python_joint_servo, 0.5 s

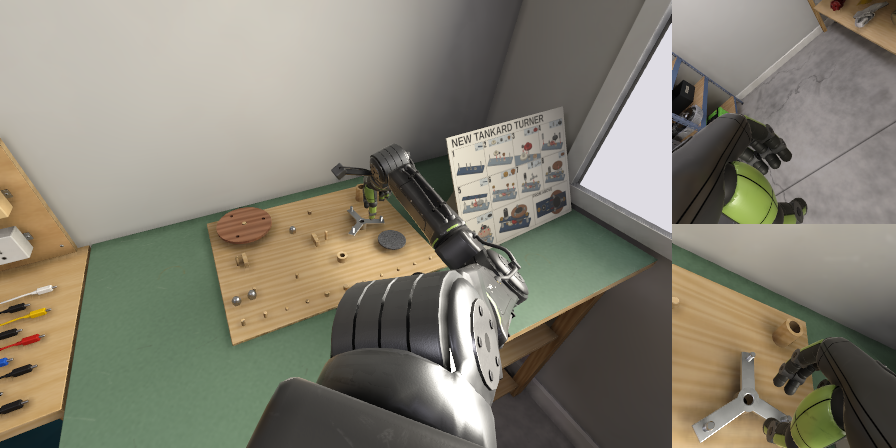R joints -32 48 61 87 35 -73 28, 198 -757 69, -1 0 -100, 36 -93 0, 32, tips 15 24 124, 23 71 126, 6 70 125, -10 40 66, -21 39 59. L joints -47 58 93 132 68 -109 41, 221 532 285, 1 1 -100, -71 -71 -1, 41, tips 15 -19 124, 21 -75 125, 4 -75 125, -13 -75 121, -28 -76 109. Torso joints 466. Base. Head -70 40. Camera 48 -81 595, 26 -72 -64, -94 -34 0
right.servo_j([-0.553, 0.832, 1.068, 1.517, 0.609, -1.269, 0.489])
right.gripper.move(0.032)
right.move_thumb(0.015, 0.024, 0.124)
right.move_index(0.023, 0.071, 0.126)
right.move_middle(0.006, 0.070, 0.125)
right.move_ring(-0.010, 0.040, 0.066)
right.move_little(-0.021, 0.039, 0.059)
left.servo_j([-0.828, 1.019, 1.617, 2.298, 1.183, -1.899, 0.714])
left.gripper.move(0.041)
left.move_thumb(0.015, -0.019, 0.124)
left.move_index(0.021, -0.075, 0.125)
left.move_middle(0.004, -0.075, 0.125)
left.move_ring(-0.013, -0.075, 0.121)
left.move_little(-0.028, -0.076, 0.109)
torso.move(0.466)
base.move(0.000, 0.000, 0.000)
head.move(-1.220, 0.698)

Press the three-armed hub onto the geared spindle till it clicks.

right.servo_j([-0.540, 0.805, 1.038, 1.498, 0.581, -1.219, 0.496])
right.gripper.move(0.015)
right.move_thumb(0.016, 0.031, 0.123)
right.move_index(0.023, 0.068, 0.124)
right.move_middle(0.006, 0.067, 0.124)
right.move_ring(-0.010, 0.040, 0.064)
right.move_little(-0.022, 0.039, 0.059)
left.gripper.move(0.040)
left.move_ring(-0.012, -0.075, 0.121)
left.move_little(-0.028, -0.077, 0.109)
